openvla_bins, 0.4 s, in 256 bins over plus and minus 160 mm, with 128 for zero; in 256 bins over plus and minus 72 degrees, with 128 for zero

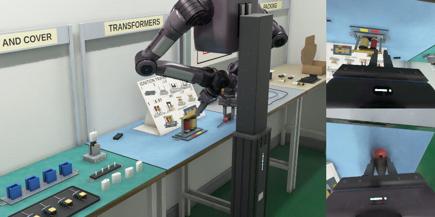R 369 51 2428, 1 96 29, 88 13 -46, 33. L 175 13 2074, -44 70 56, -60 24 -76, 15. Base. Camera 774, -1 -96 -29

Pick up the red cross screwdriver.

124 111 119 132 117 123 1 128 128 128 128 128 128 35 128 128 128
